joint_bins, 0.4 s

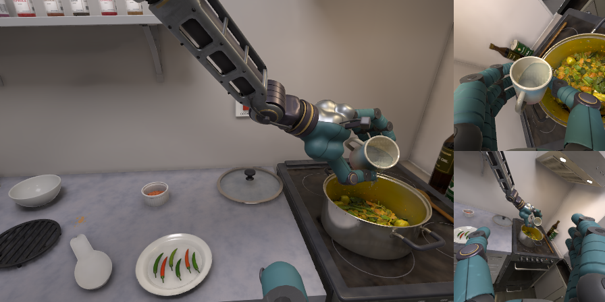R joints 27 22 3 138 101 65 -109, 631 -92 400, 63 77 -7, 72 -55 42, 202, tips 0 -119 232, 37 116 235, 0 116 235, -37 116 235. L joints 2 58 -17 75 120 24 -110, 1093 246 205, 84 -25 -48, -54 -39 -75, 79, tips 0 57 231, 37 -44 234, 0 -50 234, -37 -48 235. Torso joints 218. Camera 453 -116 527, 43 79 -44, 87 -48 -2

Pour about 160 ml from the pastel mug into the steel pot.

128 128 128 128 128 128 128 255 128 128 128 128 128 128 128 128 128 128 128 128 124 130 121 127 129 131 113 81 128 128 128 128 128 128 128 128 128 128 128 128 128
